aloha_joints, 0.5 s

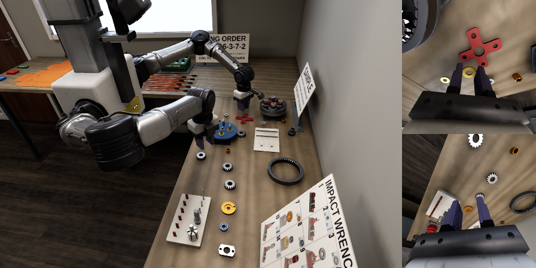R joints 116 36 -110 116 -73 77 -62, 447 -129 179, 1 0 -100, 68 73 1, 32. L joints 104 51 -119 96 97 -71 1, 548 324 56, 0 0 -100, -66 -75 0, 26. Torso joints 426. Base. Camera 623 -770 727, -22 76 -61, 97 22 -8
[1.809, 0.882, -2.073, 1.669, 1.692, -1.242, 0.010, 0.28, 2.026, 0.626, -1.926, 2.030, -1.276, 1.344, -1.091, 0.34, 0.426, 0.000, 0.000, 0.000]

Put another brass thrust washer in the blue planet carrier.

[1.882, 0.760, -2.018, 1.940, 1.704, -1.281, 0.011, 0.18, 2.027, 0.626, -1.925, 2.029, -1.274, 1.345, -1.091, 0.34, 0.425, 0.000, 0.000, 0.000]
